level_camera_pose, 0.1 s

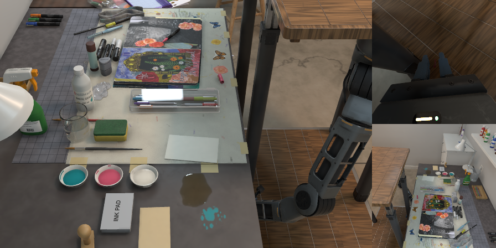R 311 1462 1110, 46 64 61, 79 1 -61, 26. Camera 1643, 0 67 74, 100 0 0
R578865527546564561579501439026

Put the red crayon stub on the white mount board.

R578869527550564559575501434026
